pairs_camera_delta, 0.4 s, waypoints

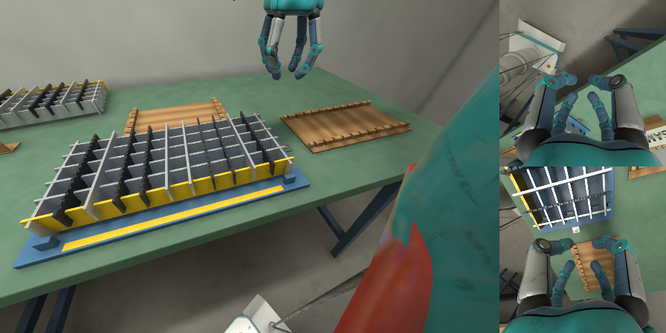R 64 -176 321, 1 71 70, 61 -56 56, 40, tips 0 -27 123, 27 0 123, 0 26 123, -27 0 123. L -478 156 -17, 0 72 69, -89 31 -32, 27, tips 0 21 123, 20 0 123, 0 -20 123, -20 0 123. Base. Head -44 44. Camera 267, 0 -72 -69

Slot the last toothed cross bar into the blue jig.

done
